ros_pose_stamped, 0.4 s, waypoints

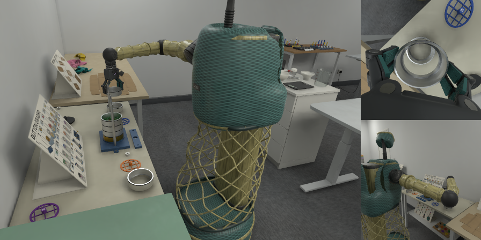R 499 -533 136, 0 1 -100, 89 46 0, 102. Base. Camera 812 995 698, -42 -79 -45, -89 45 4
pose: {position: {x: 0.4988, y: -0.5334, z: 0.1360}, orientation: {x: -0.520, y: -0.854, z: -0.004, w: 0.002}}
gripper: {position: 0.1023}
base: {forward: 0.0000, left: 0.0000, turn_left: 0.000}

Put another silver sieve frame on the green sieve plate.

pose: {position: {x: 0.5034, y: -0.5192, z: 0.2306}, orientation: {x: -0.520, y: -0.854, z: -0.002, w: 0.004}}
gripper: {position: 0.0925}
